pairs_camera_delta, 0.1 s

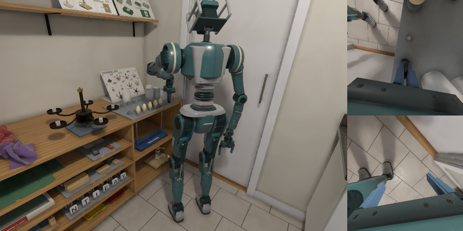R 452 325 1637, -4 91 41, 95 -9 30, 110. L -43 -153 1766, -4 91 41, -79 -28 55, 7. Base. Camera 1421, 5 -91 -41

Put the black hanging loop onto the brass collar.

R: position x=+0 y=+0 z=+0 | L: position x=+1 y=-10 z=-4 grip=-7 | base forward=+0 left=+0 turn_left=+0.0
